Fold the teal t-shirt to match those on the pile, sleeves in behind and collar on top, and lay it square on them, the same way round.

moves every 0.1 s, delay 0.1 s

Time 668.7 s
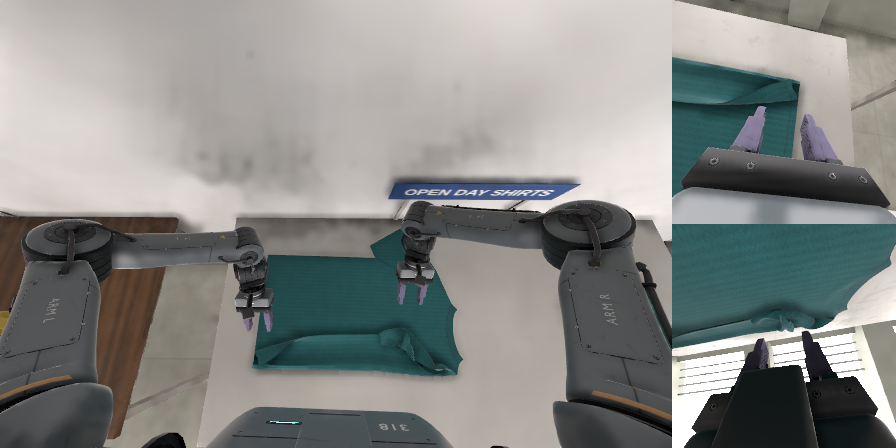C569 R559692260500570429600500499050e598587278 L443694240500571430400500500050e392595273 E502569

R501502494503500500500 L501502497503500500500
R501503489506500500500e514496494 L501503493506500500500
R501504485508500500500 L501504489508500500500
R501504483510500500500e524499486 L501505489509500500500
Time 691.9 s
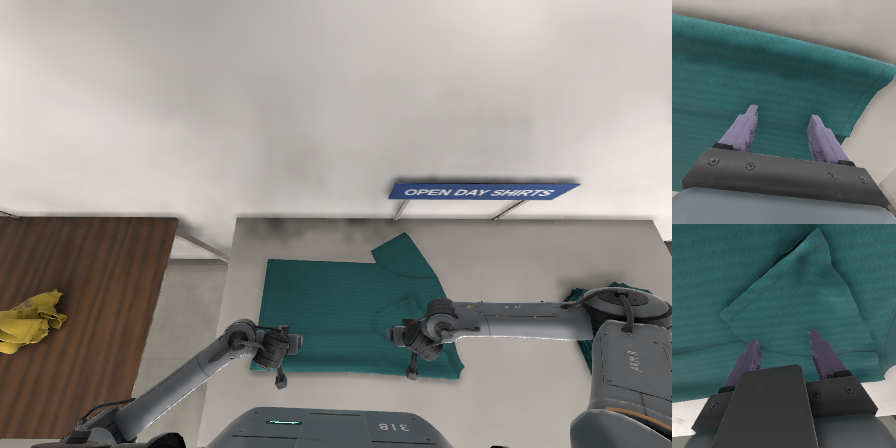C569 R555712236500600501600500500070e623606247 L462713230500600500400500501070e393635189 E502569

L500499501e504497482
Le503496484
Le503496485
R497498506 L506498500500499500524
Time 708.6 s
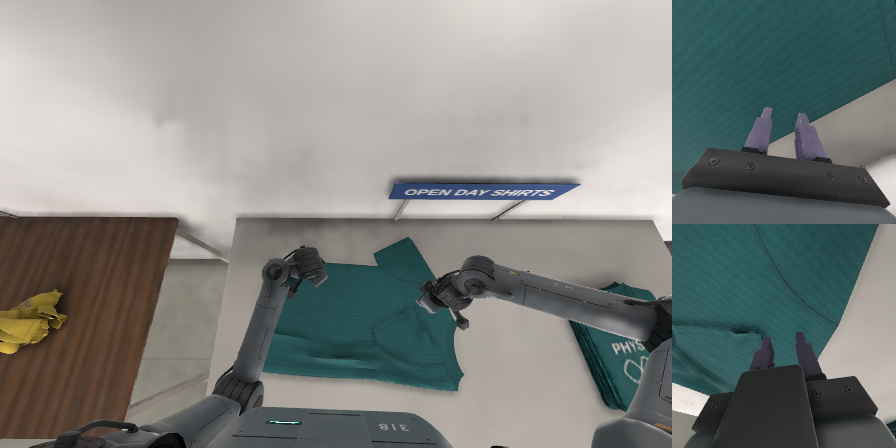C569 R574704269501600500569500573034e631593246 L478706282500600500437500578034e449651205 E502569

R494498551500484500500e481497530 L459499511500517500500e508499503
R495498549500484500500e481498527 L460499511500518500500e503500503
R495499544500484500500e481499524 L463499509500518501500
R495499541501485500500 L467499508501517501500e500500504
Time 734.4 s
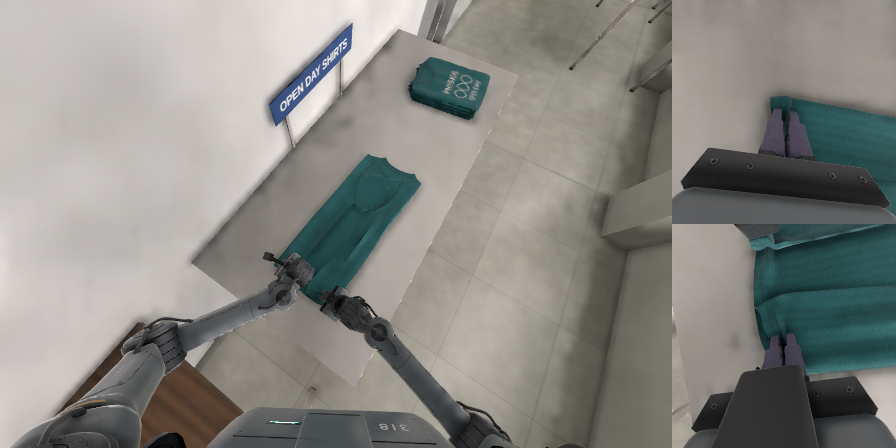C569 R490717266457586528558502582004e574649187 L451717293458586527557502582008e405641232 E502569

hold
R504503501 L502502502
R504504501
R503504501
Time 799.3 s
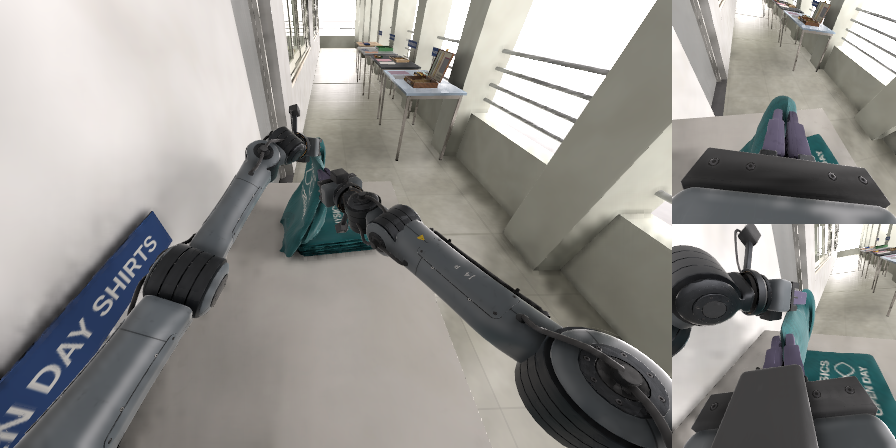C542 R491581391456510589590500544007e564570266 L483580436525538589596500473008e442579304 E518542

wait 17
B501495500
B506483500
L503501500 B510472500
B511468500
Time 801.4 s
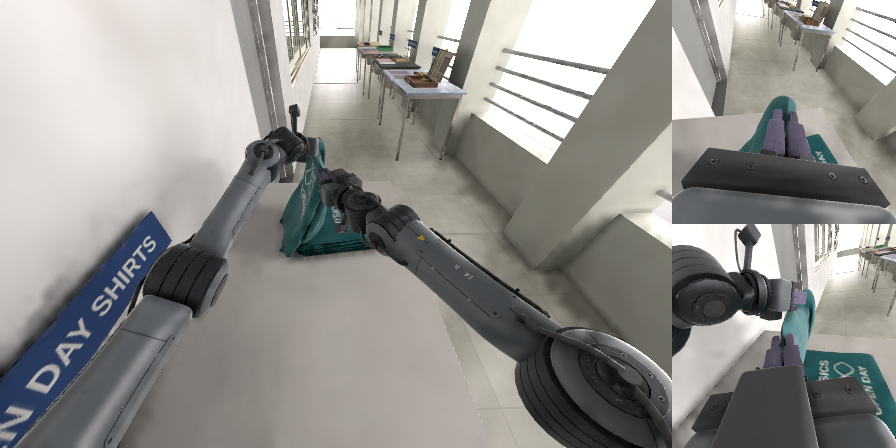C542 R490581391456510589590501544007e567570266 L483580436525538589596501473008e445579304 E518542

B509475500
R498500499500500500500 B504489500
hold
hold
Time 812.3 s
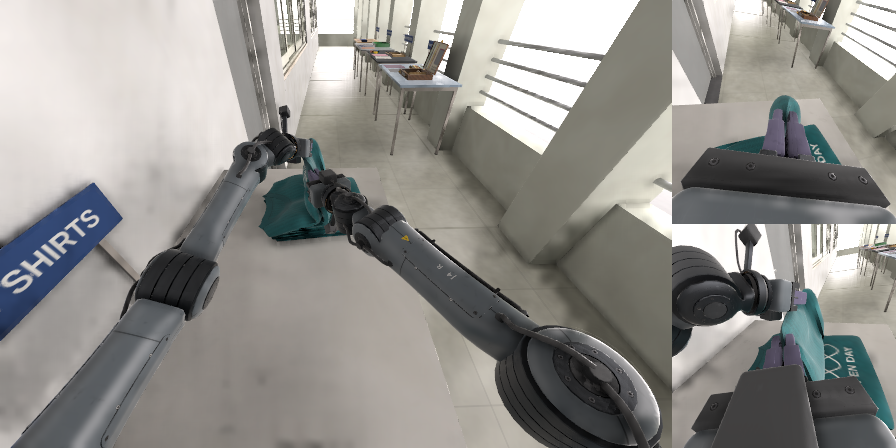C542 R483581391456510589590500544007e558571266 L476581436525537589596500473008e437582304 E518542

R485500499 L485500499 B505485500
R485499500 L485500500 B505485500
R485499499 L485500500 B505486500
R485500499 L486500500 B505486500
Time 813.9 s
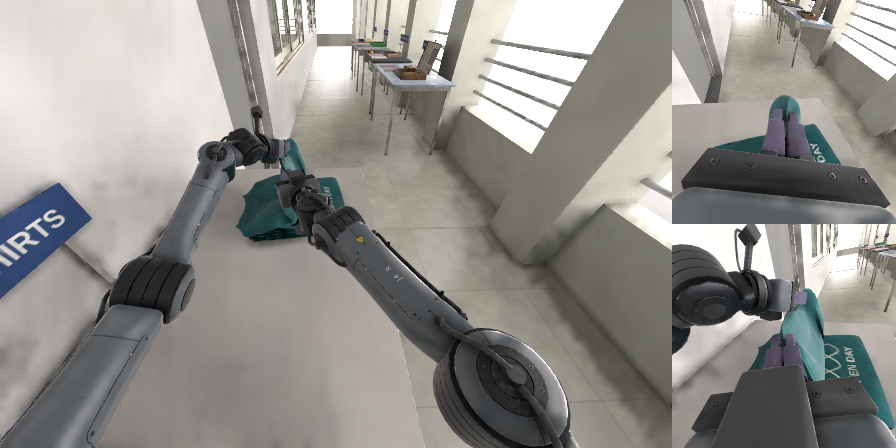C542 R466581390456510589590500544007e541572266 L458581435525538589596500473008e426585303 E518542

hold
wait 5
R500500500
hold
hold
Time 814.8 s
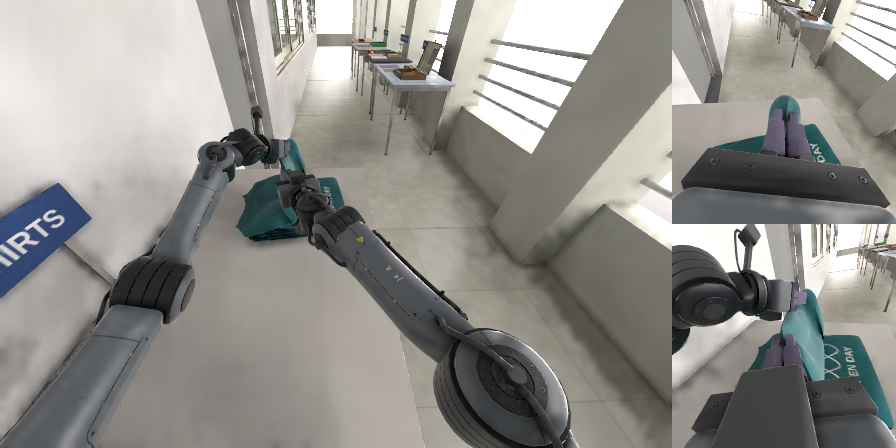C542 R466581390456510589590500544007e541572266 L458581435525538589596500473008e426585303 E518542

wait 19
R501500500 L501500500
R506501502499501501500 L506501502501500501500
R512503504 L512503505501499502500
R515504505499501501500 L515504506501499502500
R514505504498501502500 L515504506502499502500
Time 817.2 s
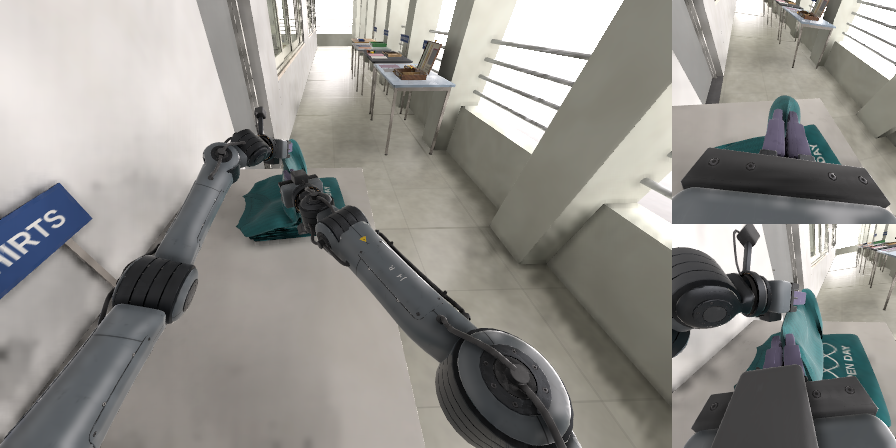C542 R470582391457511590590501543007e543573267 L462582436524537590596502474008e430584303 E518542

R512505504498501502500 L512506505
R511505503499501501500 L510506504501499502500
R510506503498501502500 L509505504502499502500
R509507503498502502500 L510506503501500502500
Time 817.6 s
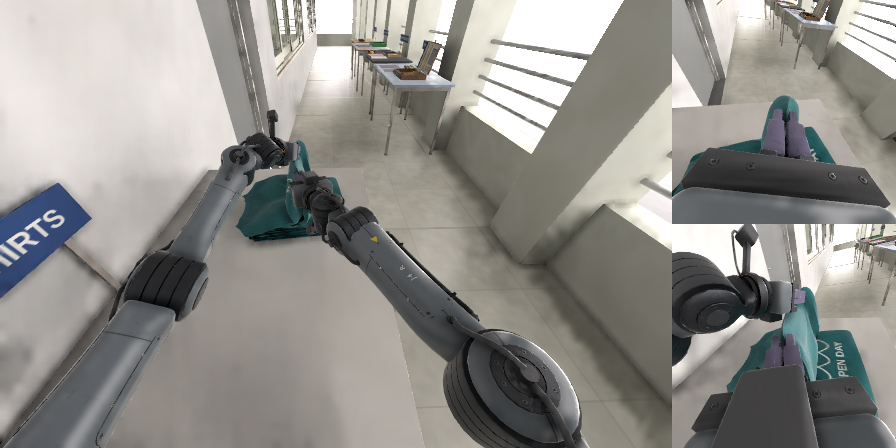C542 R475584393458512590591505542007e546574267 L467584438521536591597505476008e434583304 E518542

R509507503498502502500 L509508503501500503500
R507507502498501502500 L507507503501501503500
R507508502498502502500 L507509502501501503500
R507508502498502502500 L506508502501500503500
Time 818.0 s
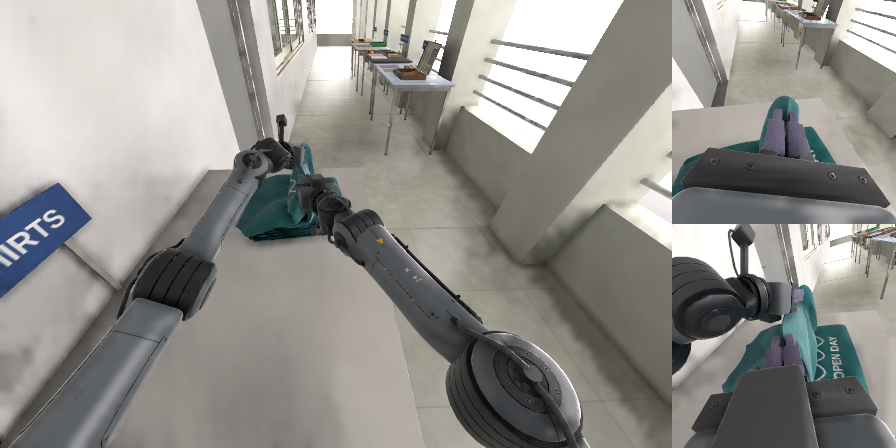C542 R478587394459514590591509540007e546576267 L470587440520536591596509475008e437582304 E518542

R506509502498502502500 L505510502500500503500
R505509501498501502500 L505509502501501502500
R502506500
L501502500
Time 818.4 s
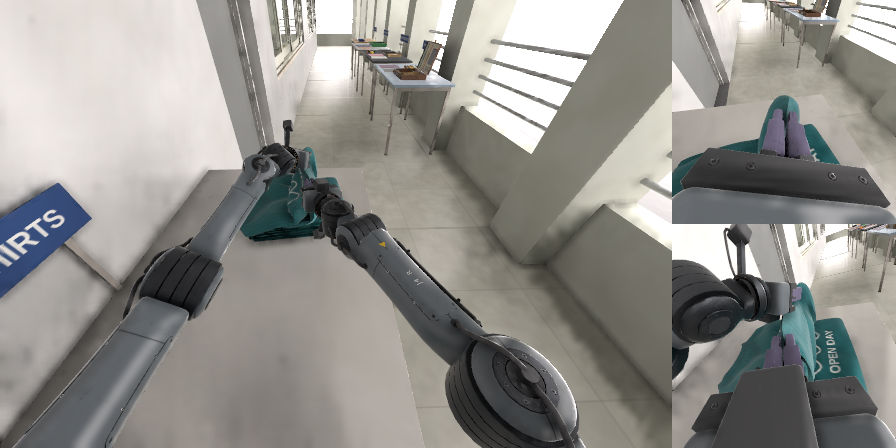C542 R480591395461515591592512537007e547578267 L473591440519536591596513475008e440581304 E518542

L500500500
hold
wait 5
B501497500
B505487500
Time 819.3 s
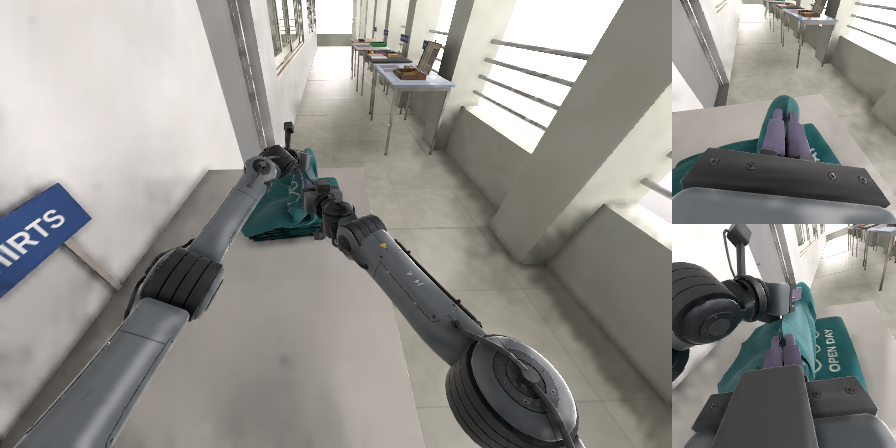C542 R481592395461516591592513537007e548578267 L473592440519536591596513475008e440582304 E518542

R502500500 B508477500
R506500501500501500500 L505500501500500500500 B509474500
L505500500 B507482500
hold
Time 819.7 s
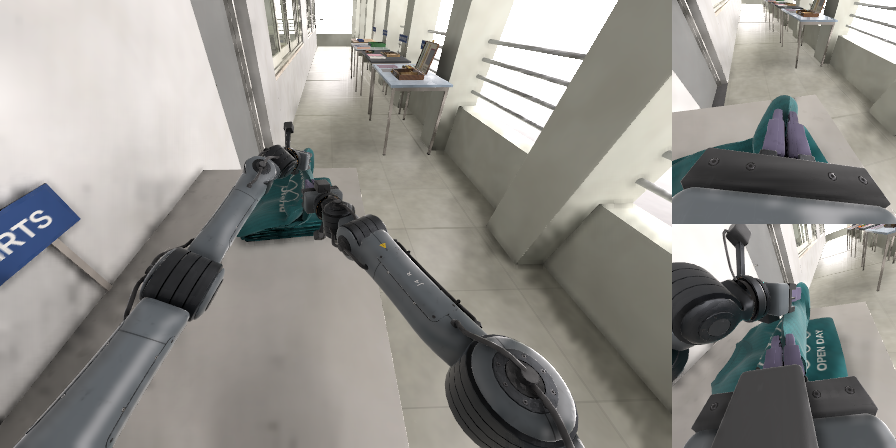C542 R481592395462516591592513537007e547578267 L473592440519536591596513475008e440581304 E518542

hold
hold
hold
hold
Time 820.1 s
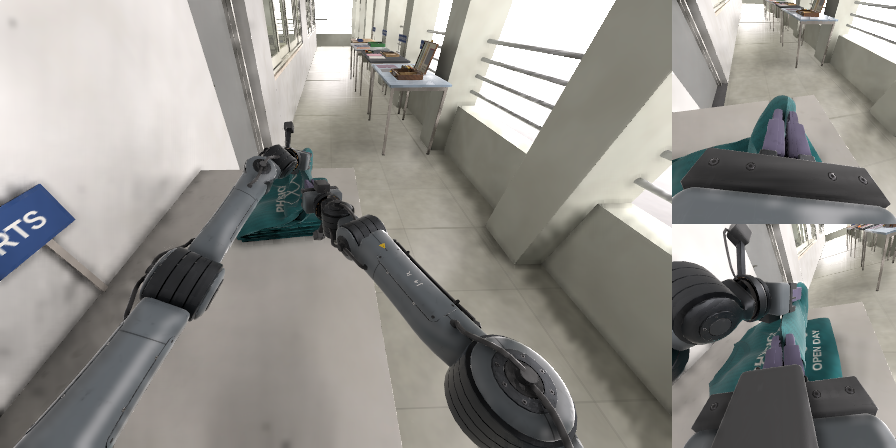C542 R480592395461515591592513537007e547578267 L472592440519536591596514475008e440581304 E518542

hold
hold
hold
R500500500 L500500500
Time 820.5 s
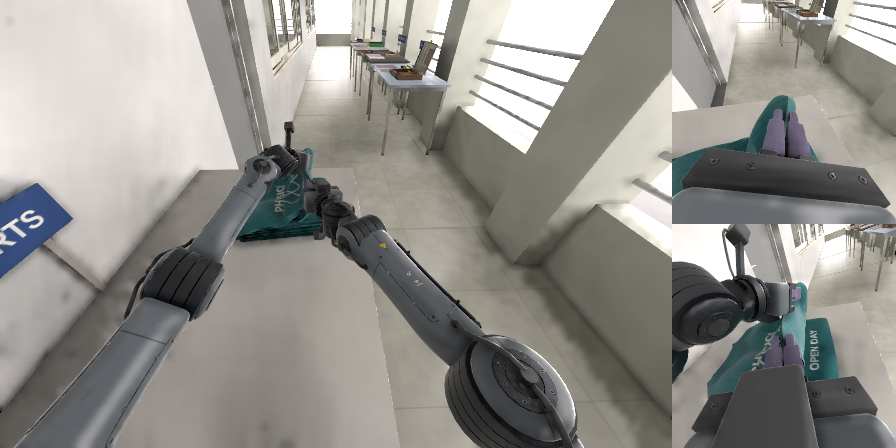C542 R481592395461515591592513537007e547578267 L473592440519536591596513475008e440581304 E518542

hold
hold
hold
hold
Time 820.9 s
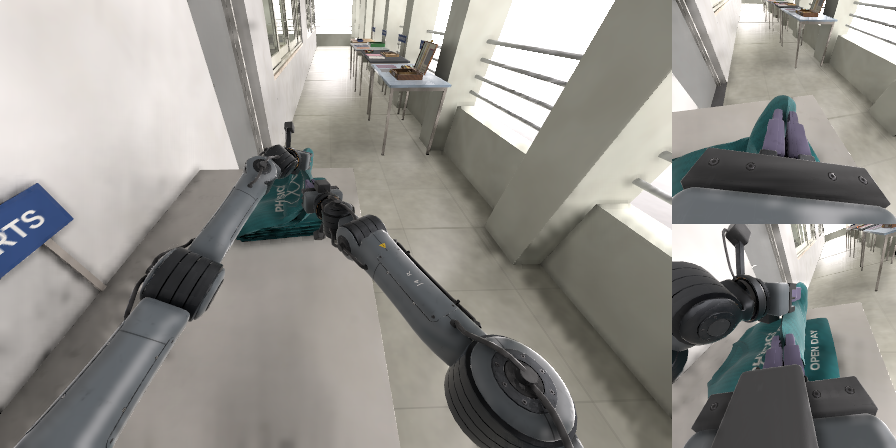C542 R481592395462516591592513537007e547578267 L473592440519536591596513475008e440582304 E518542

hold
R502505500499501503500 L502505501501501503500
R503510501497502506500 L502510502501503506500
R503512501496502507500 L502512501501503507500
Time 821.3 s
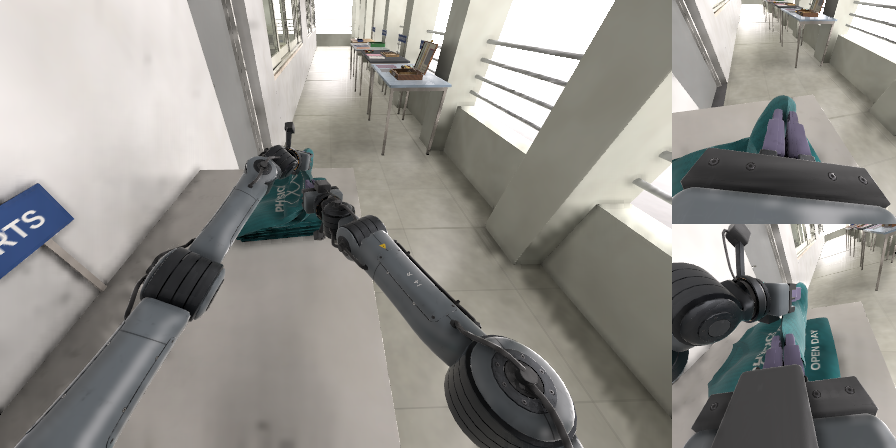C542 R481593395462516591592516536007e547580267 L474593441519536591595517474008e441581303 E518542

R502511500496502506500 L502511501501503507500
R502510500497502506500 L502512501500503508500
R503510501497502507500 L502510501501503507500
R502510500496502508500 L502510501502503507500
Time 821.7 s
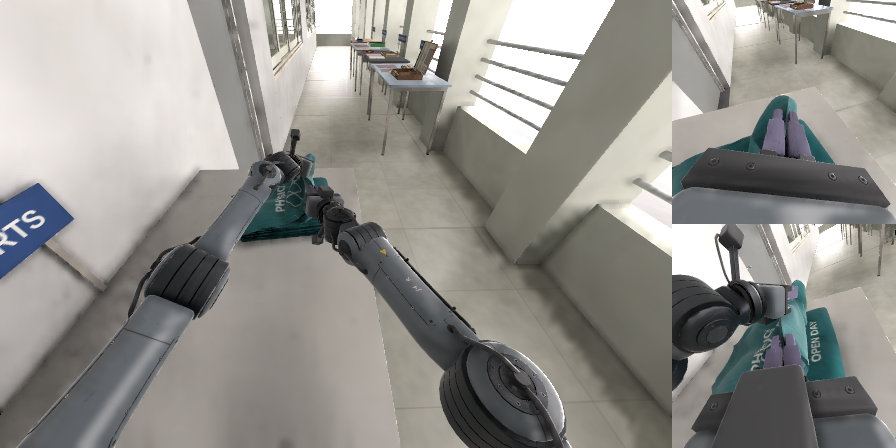C542 R482598396463517591591527532007e546583266 L475598441519537591591527470008e444578303 E518542

R502510499496502508500 L501510500502503508500
R502510500496502508500 L502509500502503508500
R502509500496503508500 L502510500501504508500
R502509500496503508500 L502509500502504508500e502503499
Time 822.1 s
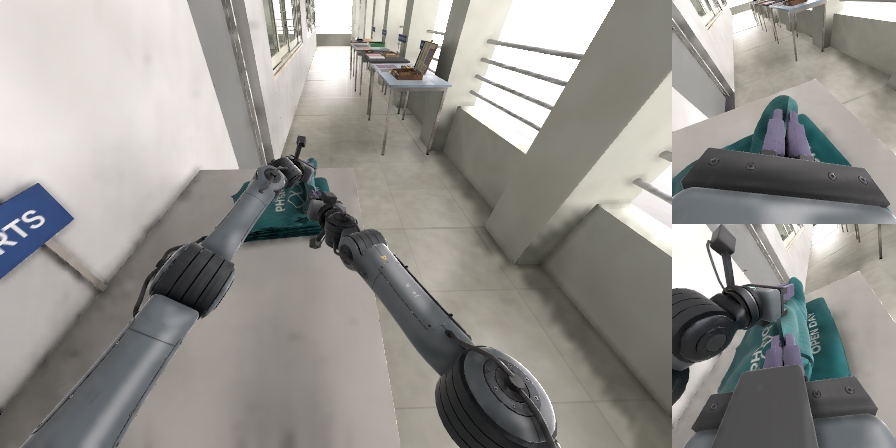C542 R483603396464518591588540527007e546586266 L476603441519537591586538466008e447577303 E518542

R502508500497502508500 L500508500502503507500e495512500
R500505499498501505500 L499505499501502505500e497510499
Le499503500
hold
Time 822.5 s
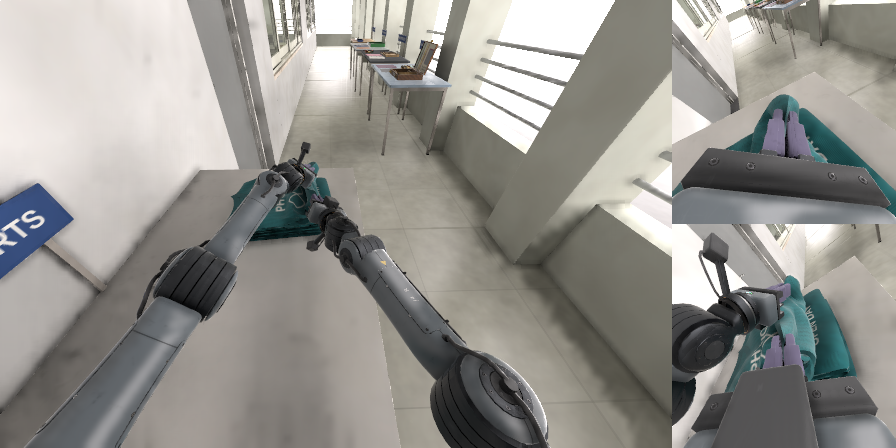C542 R484606396464519592584549523007e545588266 L476605441519538591581546464008e446581303 E518542

L500500501
hold
hold
hold
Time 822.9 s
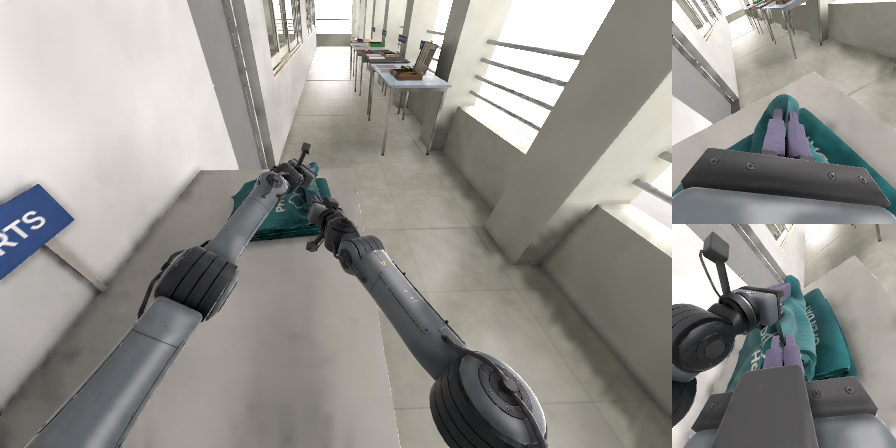C542 R484606396465519592584549523007e545589266 L476606441519537591581546464008e446580303 E518542

hold
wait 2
B502496500
B505488500
B507481500
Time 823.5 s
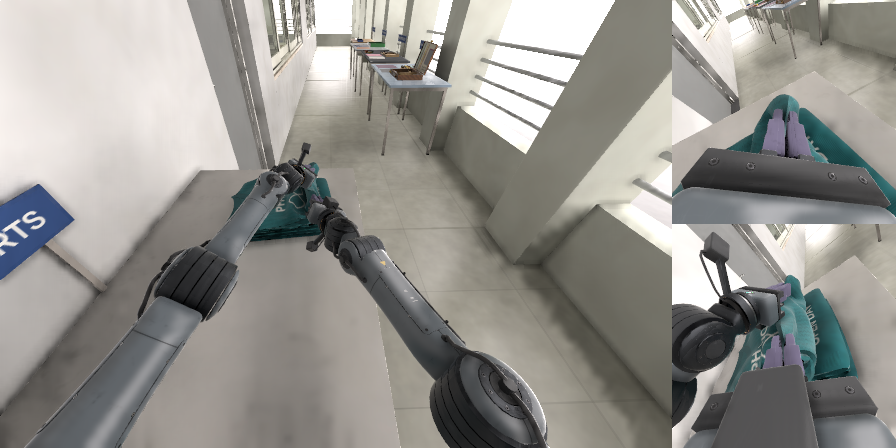C542 R483606396464519592584549523007e547588266 L476606441519538591581546464008e448580303 E518542

B506484500
hold
hold
hold
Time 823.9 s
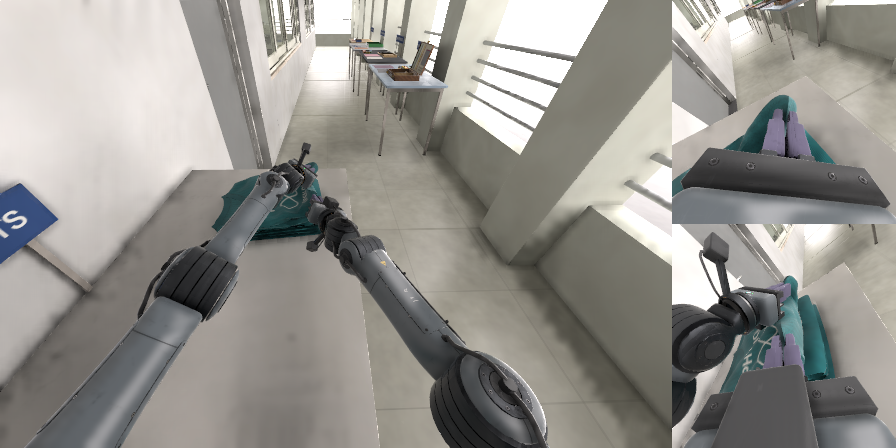C542 R484606396465519592585548523007e544589266 L477606441519537591581546464008e445580303 E518542

R499500500 L499500500 B500499500
hold
hold
L499500500
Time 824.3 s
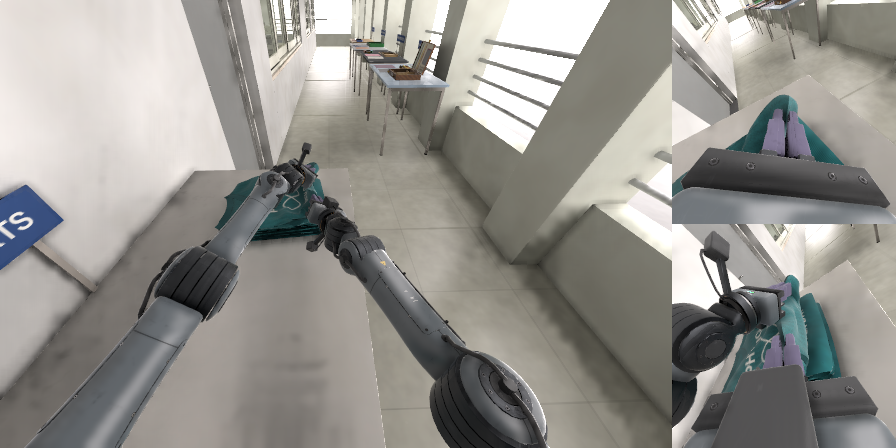C542 R484606396464519592584549523007e545589266 L476606441519537591581546464008e446580303 E518542

hold
hold
hold
hold
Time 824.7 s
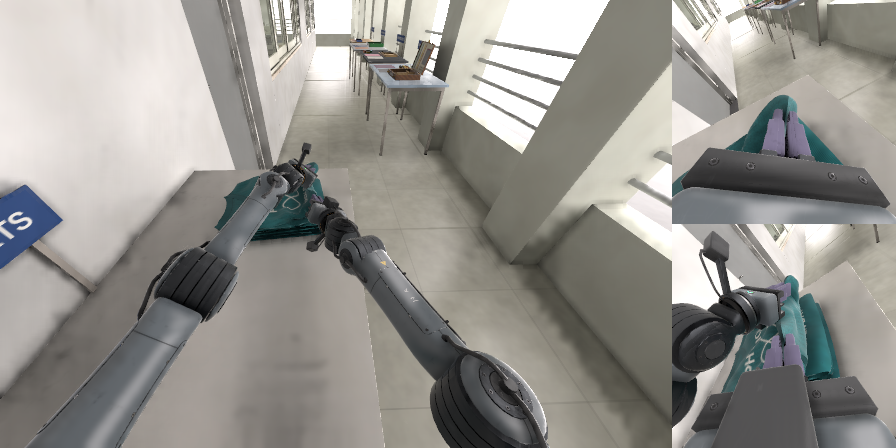C542 R484606396464519592584549523007e546589266 L476606441519537591581546464008e446581303 E518542

hold
hold
hold
hold
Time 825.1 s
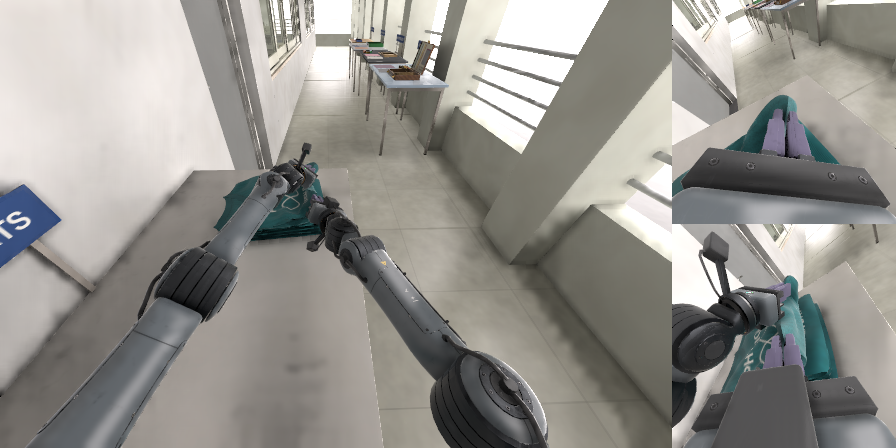C542 R484606396464519592584549523007e546589266 L476606441519537591581546464008e446581303 E518542

hold
R501502500 L501503500
R502505499 L502506500e508494499
R503507498 L503507499e510491499
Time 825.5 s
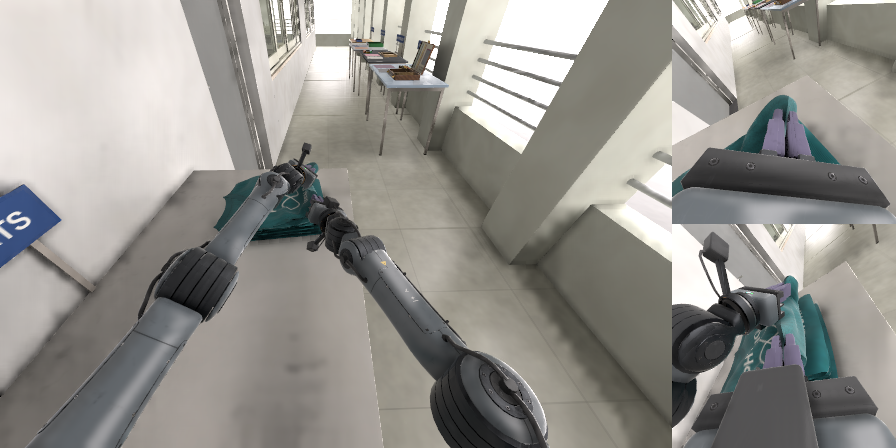C542 R484606396464519592584549523007e545589265 L476606441519537591581546464008e446581303 E518542

R505506499 L504505499e507495499
R505506499 L503505500e501503499
R503506499 L502507499e497509500
R502507499 L501506499e493515500
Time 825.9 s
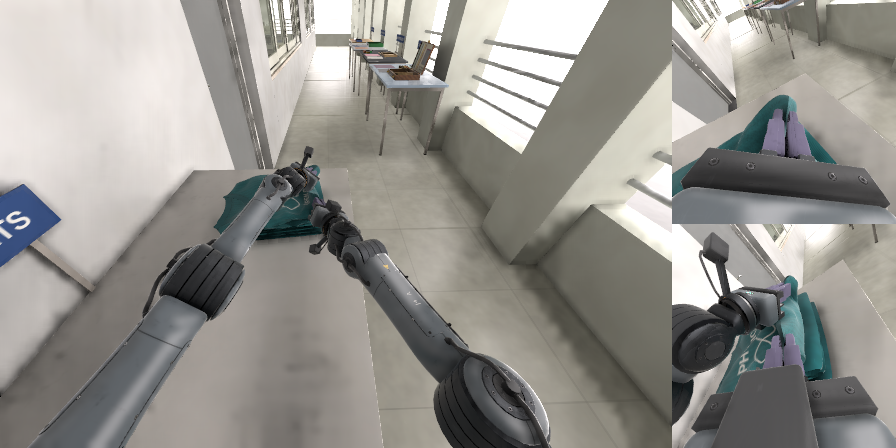C542 R486609395465519592584549523007e547590265 L478609440519537591581546464008e449579302 E518542

R502506499 L502506499
R502504499
hold
hold
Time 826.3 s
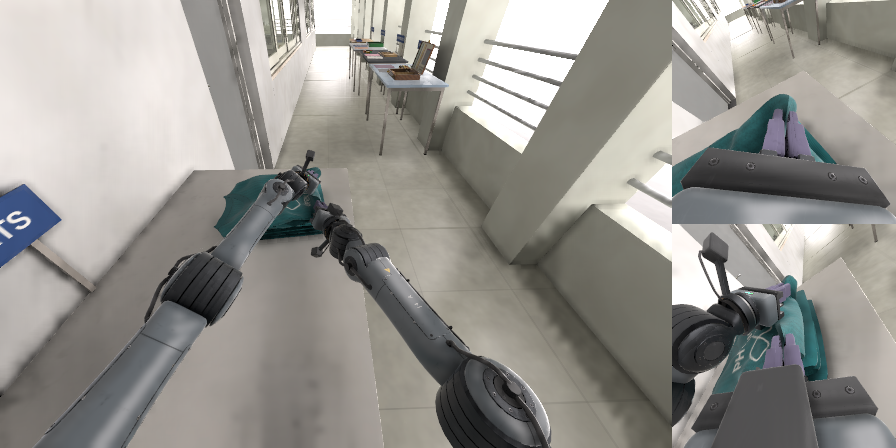C542 R487611395464519592584549523007e548592265 L479611440519537591581546464008e447583303 E518542

hold
hold
hold
hold
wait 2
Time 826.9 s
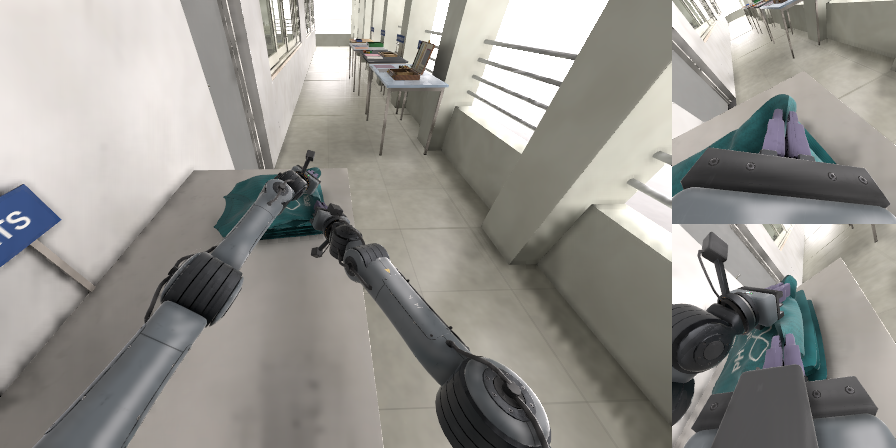C542 R487611395464519592584549523007e548592265 L479611440519537591581546464008e447583302 E518542

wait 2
R503500498 L502501499
R505500497 L505501499
R507501498 L506502499
R506500499 L507500499
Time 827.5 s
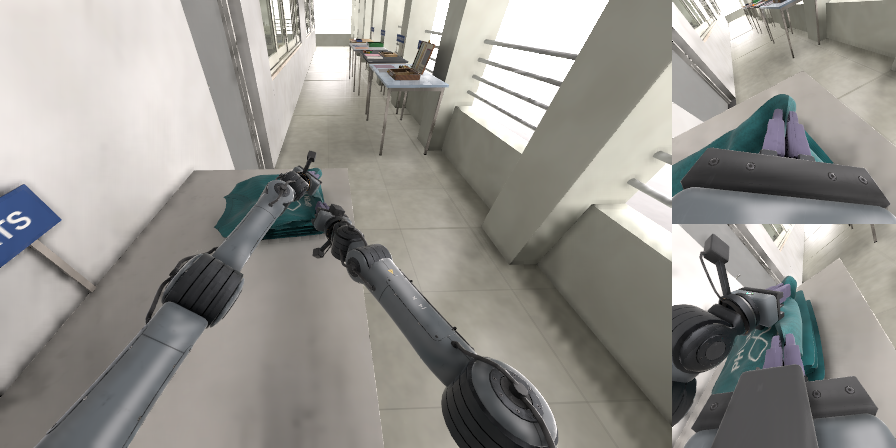C542 R488611395464519592584549523007e550592265 L480611440519537591581546464008e448584302 E518542

R506501499 L506502499
R505501499500500501527 L504501499500500500526
R503501499 L503501499
hold
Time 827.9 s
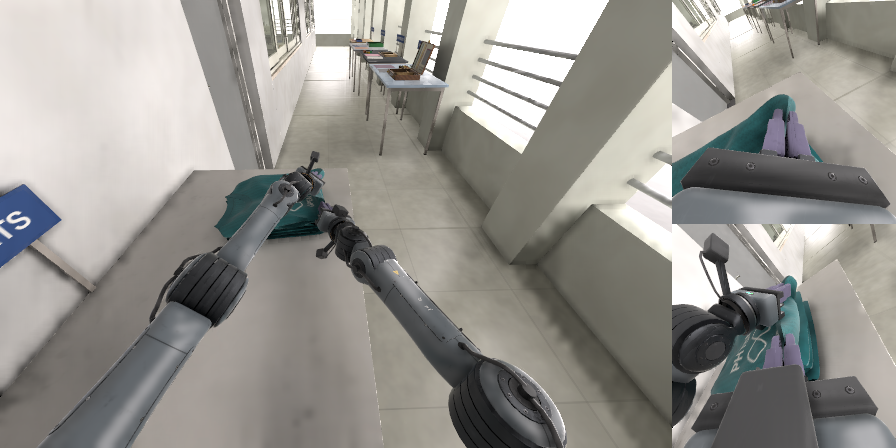C542 R490612394464519592584549523007e553593265 L482612439519538591581546464008e450583302 E518542

L500500500
hold
hold
R501500500 Le505492500
